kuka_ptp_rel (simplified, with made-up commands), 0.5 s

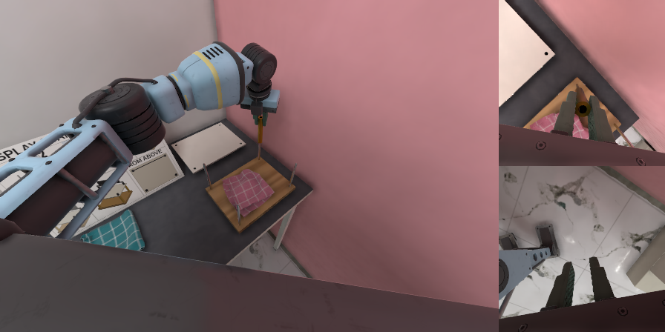R joints 31 47 -105 87 3 -38 99, 65 -316 502, 0 -1 -100, -1 -100 1, 22. L joints 106 5 -84 51 77 -81 38, 659 43 1017, 25 -6 -97, -15 -99 2, 17. Torso joints 473. Base. Head 8 50. Camera 144 11 1389, 64 9 -77, 14 -99 0

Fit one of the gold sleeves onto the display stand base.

L: PTP_REL {A1 -0.84, A2 -0.05, A3 -0.15, A4 -0.13, A5 -0.51, A6 0.72, A7 0.00}
L: GRIP(0.0)
